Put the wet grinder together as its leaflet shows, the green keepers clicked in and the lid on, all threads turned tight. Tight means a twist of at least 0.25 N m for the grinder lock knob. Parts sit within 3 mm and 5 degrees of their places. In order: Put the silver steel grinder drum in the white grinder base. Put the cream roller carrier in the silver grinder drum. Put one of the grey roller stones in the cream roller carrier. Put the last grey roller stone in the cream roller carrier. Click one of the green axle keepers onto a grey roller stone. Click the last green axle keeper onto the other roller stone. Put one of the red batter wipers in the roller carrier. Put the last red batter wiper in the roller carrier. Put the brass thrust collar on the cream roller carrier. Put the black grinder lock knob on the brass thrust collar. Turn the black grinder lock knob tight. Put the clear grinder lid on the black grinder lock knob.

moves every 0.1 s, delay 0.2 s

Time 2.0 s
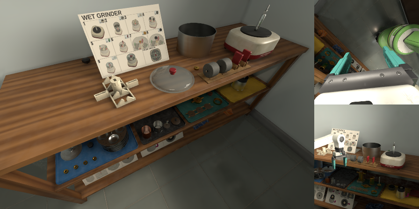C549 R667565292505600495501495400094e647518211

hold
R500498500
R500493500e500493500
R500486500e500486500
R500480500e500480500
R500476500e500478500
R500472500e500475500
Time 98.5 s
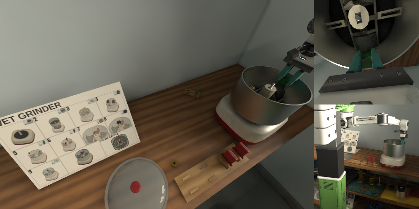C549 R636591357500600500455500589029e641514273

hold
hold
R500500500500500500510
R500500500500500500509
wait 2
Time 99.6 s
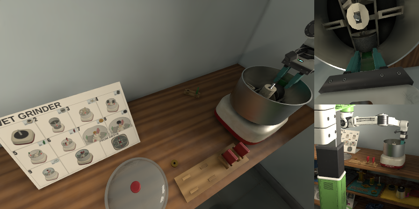C549 R636592357500600500455500589038e641515273

R500488499500500499500
R501489500501501497474
R502493501
R504497502
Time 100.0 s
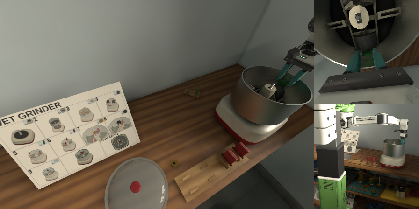C549 R636587357502600501455500589038e641512273

R506500503
R507500504
R507500504
R506500503e498497502
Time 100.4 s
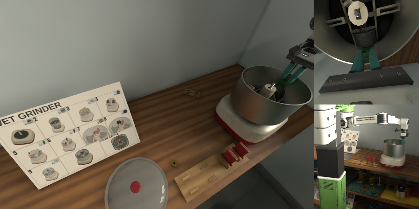C549 R638587358503600501456500590012e641513273

Re499498501
hold
R504506502
R503512501
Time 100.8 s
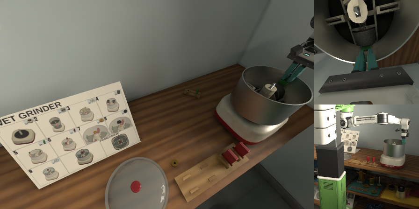C549 R639587359502600500455500589012e641512274

R503515501
R503514500
R503513500
hold
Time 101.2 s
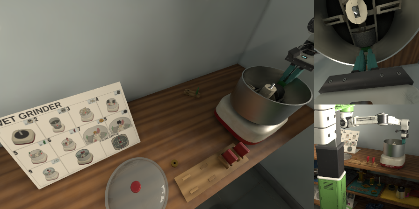C549 R638589359502600501455500589012e641514274

hold
R503510500
R503506500500501499538
R501500499
R500494498
R496490497500500500500e500491496
R494490496500500501500e500491498
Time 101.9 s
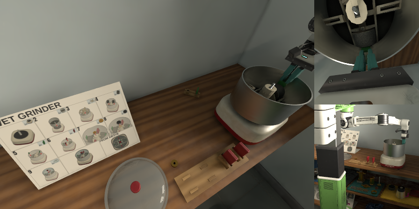C549 R638588358502600501455500589020e641513273

R494495497499500501500e499493499
R496498498499500501500e500499499
R497498499
R499499499
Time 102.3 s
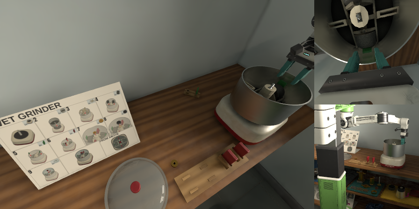C549 R636586357500600500455500589050e641511273

hold
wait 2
R500494500
R498487501500499500500
R491479504500494500500
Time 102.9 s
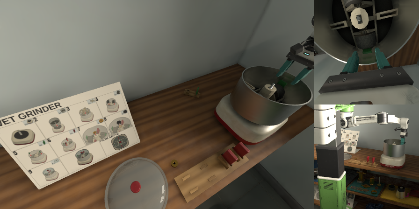C549 R636585357500600500455500589050e641511273

R482476509500488500500
R471481516500480500500e490491516
R462489522500474500500e486495525
R456495525500471500500e484501529
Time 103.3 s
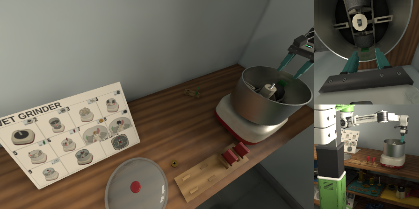C549 R631577360500600500445500583050e638507276

R454498525500469500500e483504530
R453500525500468500500e481506531
R453500526500468500500e479506530
R454501525500469500500e477507531
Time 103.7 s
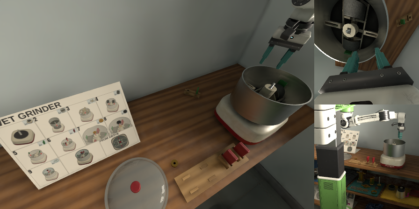C549 R612575370500600500415500552050e631508288

R455503524500469500500e476509530
R459511522500469500500e477513527
R464522520500469501500e479516523
R471533516500469500500
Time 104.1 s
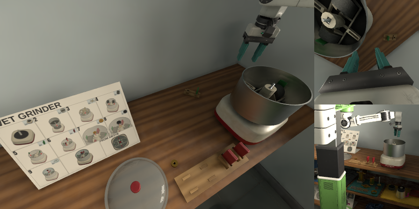C549 R593576380500600500400500509050e621512301

R476541514501468500500
R477546512501468500500
R478547512501469500500
R478546512500469500500e478527516
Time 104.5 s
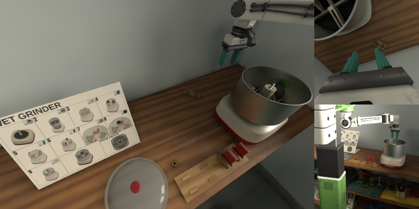C549 R581591387500600500407500464050e614523309

R479546512500469500500e477527514
R478546512501469500500e475527514
R479545511501470500500e474527513
R482536509501474500500
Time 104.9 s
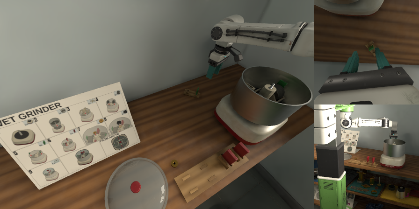C549 R572610392500600499432500426050e603535316

R487528507501481500500
R493516504500489500500
R497507502500495500500
hold
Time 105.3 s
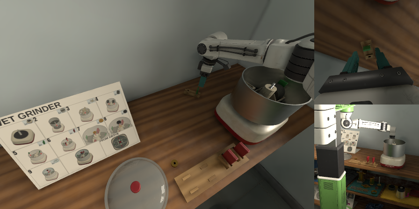C549 R565625396500600500460500408050e595543319

R500500500
hold
hold
R500499500
hold
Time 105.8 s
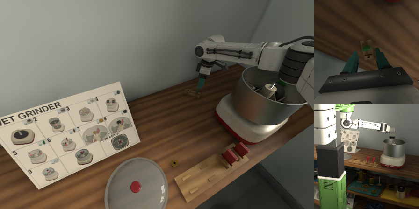C549 R565626396500600500463500407050e595543319

hold
R500503500
R500508500
R500516501
R499521501
R499522500
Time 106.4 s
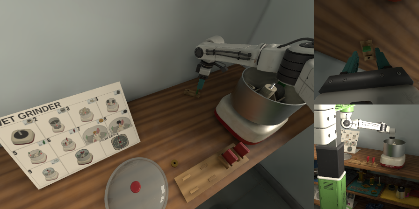C549 R565629396500600500463500407050e593545319

R500519500
R500513500e495505500
R500508500e496502501
hold
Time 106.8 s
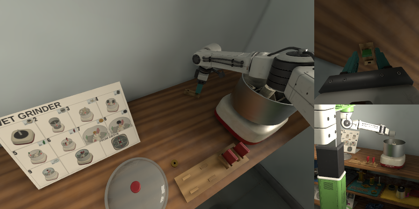C549 R565637396500600500463500407050e590550319

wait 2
R500500500500500500460
R500500500500500500460
R500500500500500500460
R500499500500500500460
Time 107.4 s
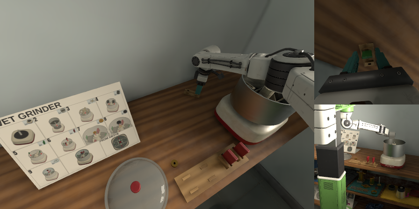C549 R564638396500600500463500407050e590550319

R500499499500500500463
hold
hold
hold
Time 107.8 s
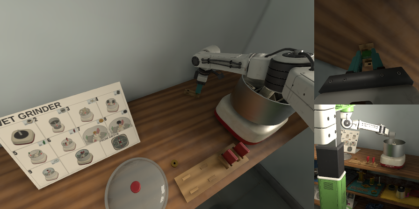C549 R564638396500600500463500407029e590550319

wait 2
R500495500
R500488500
R501476498
R503466495500498500500
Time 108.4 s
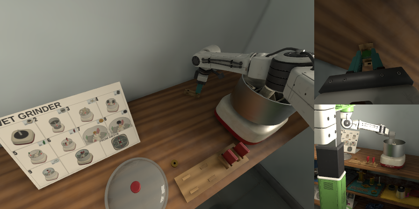C549 R565636396500600500463500407029e591549319

R507457489500493500500e528471492
R509454483500490500500e532467489
R512451478500488500500e534468486
R513451476499487500500e532468483
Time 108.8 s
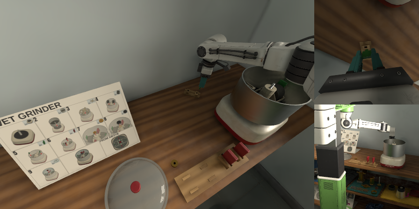C549 R567620392500600501470501405029e602538316

R514450475499486500500e530469482
R513450475499486501500e527467480
R513450475499486501500
R514449475499486500500
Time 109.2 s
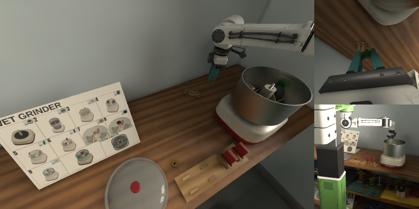C549 R572599382500600501489501401029e615525308

R513450475499486500500
R513451475499486500500e517470477
R515457472499486500500e518473474
R518464468499486500500e520478470
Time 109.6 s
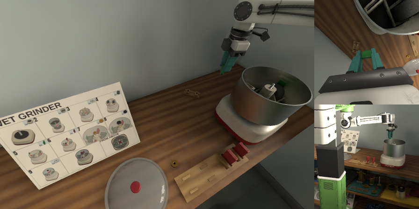C549 R578578372500600501509501400029e624513299

R521476461499486500500e524485464
R524486456499486500500e527491458
R526493453500486501500e527496454
R526497453500486501500e525499452
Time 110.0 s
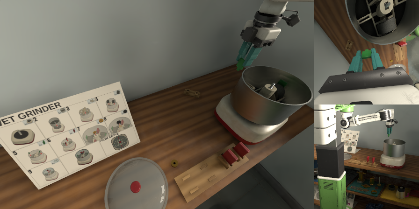C549 R587567356501600501529500404029e634506284

R522504459499489500500e520503459
R516512469499492500500e514509471
R509522482499495500500e509513484
R504528492500497500500e506516493
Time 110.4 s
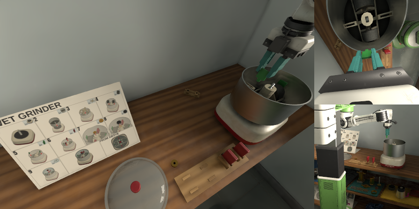C549 R596569339500600500544500410029e642507267

R501526498500499500500e503515500
R501522500e502513501
R500515500
R500509500
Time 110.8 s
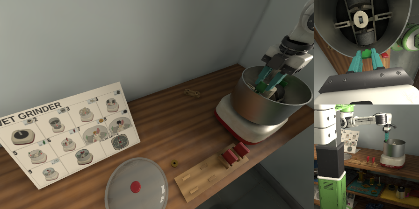C549 R597579337500600500546500411029e644513266

R500504500
hold
hold
hold
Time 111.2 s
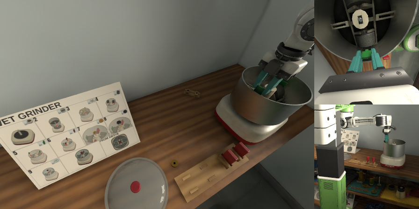C549 R597582337500600500546500411029e644515266

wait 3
R500502500
R500506500
R499511500
R499515500
R499516500
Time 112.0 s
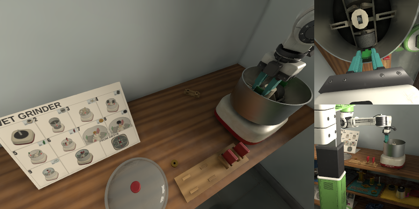C549 R597584337500600500546500411029e644516266

R500515500
R500511500
R500508500
hold
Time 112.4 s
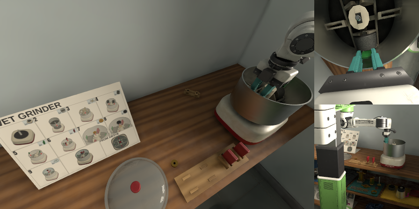C549 R597591337500600500546500411029e645520267

hold
hold
R500500500500500500510
R500500500500500500509
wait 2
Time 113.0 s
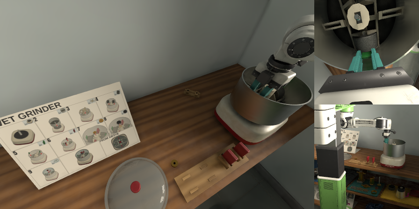C549 R597592337500600500546500411029e645521267

hold
hold
R500497500
R500492500
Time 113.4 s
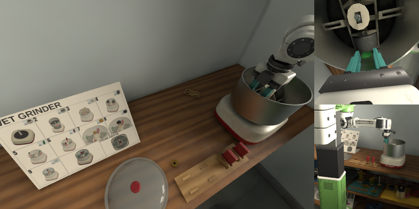C549 R597592337500600500546500411038e645521267

R500488500
R499488499499500502500e500491498
R498491499498500503474
R497496498
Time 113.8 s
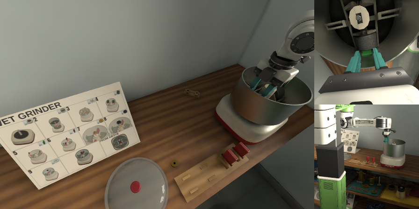C549 R597588337499600500546500411038e645519266

R495499497
R493500496
R493500496
R493500497
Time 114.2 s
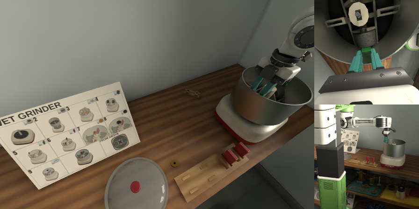C549 R595587336497600498546500411019e644518267

R494500497
hold
R496504498
R497510498
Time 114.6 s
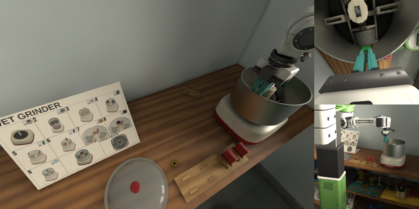C549 R594586336498600499546500411012e644518267

R497514498
R497515498
R497513498
hold
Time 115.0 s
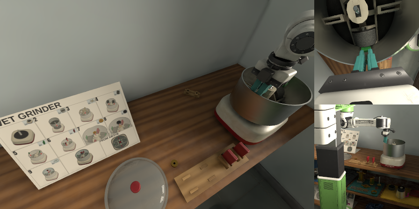C549 R594589336499600499546500411012e644520267

hold
R497509498
R498506499499501502538
R499500499
R501493500499500501500
R504490502500500500500e500490498
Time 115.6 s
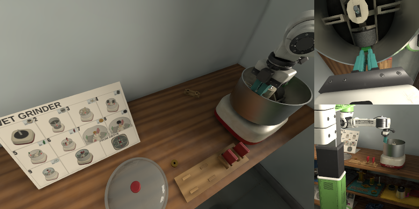C549 R594589336498600499546500411012e644519267

R507491504501501499500
R507495503
R504497502500500499500
hold
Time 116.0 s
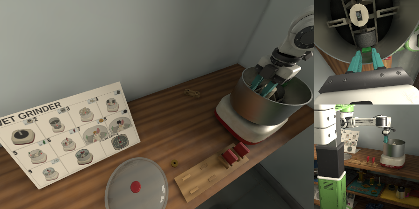C549 R596585337499600500546500411041e644517266

hold
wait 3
R500496500
R500490500
R501483500
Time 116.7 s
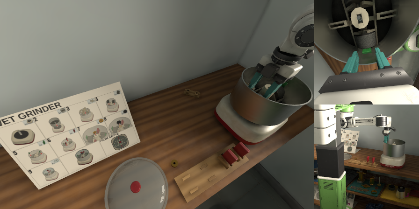C549 R596585337500600500546500411050e644516267

R500479500
R500481500
R500486500
R500493500
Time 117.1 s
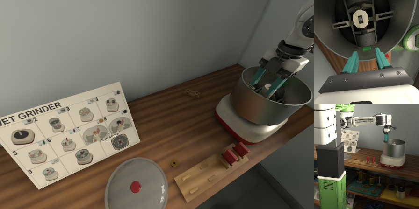C549 R596578337500600500546500411050e644512266

hold
hold
hold
B497499500
B490496500
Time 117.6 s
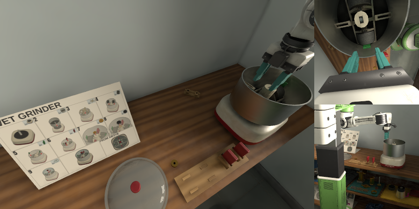C549 R596575337500600500546500411050e644511266

B483492500
B477488500
B471486500
B465483500
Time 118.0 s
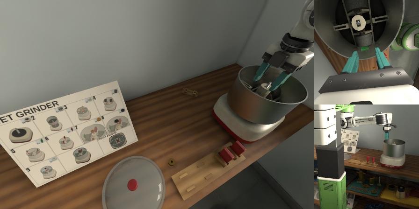C549 R596576337500600500546500411050e645511265

B460481500
B457479500
B454477500
B451476500
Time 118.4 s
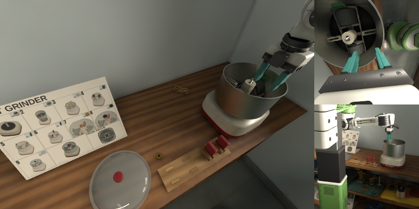C549 R596576337500600500546500411050e646511265

B450476500
B450476500
B451477500
B454478500
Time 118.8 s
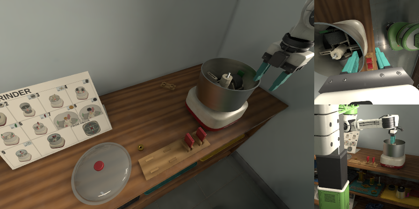C549 R596576337500600500546500411050e646511265

B457479499
B461481499
B466484500
B471487500
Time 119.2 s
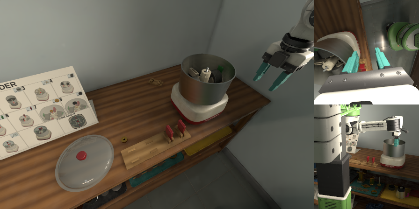C549 R596576337500600500546500411050e646511265

B478489500
B485492500
B492496500
hold
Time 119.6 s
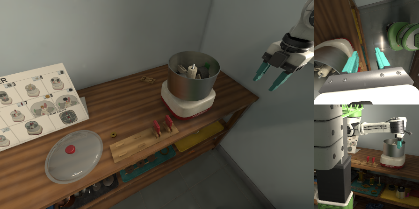C549 R596576337500600500546500411050e644511266

hold
hold
hold
R493500500500497500500
